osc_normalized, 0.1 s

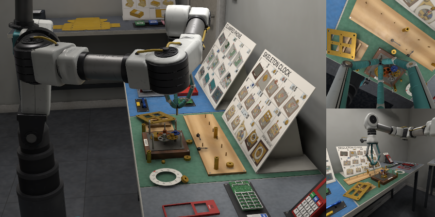R 485 -73 128, 1 0 -100, -3 -100 -1, 7, tips 0 -11 199, 9 5 199, -8 5 199. Camera 180 -1413 683, 17 91 -38, 98 -19 -1

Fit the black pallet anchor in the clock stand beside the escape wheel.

[-0.017, -0.046, -0.004, 0.001, -0.002, -0.263, 1.00, 0.000, 0.000, 0.000, 0.000, 0.000, 0.000, 0.000, 0.000, 0.000]
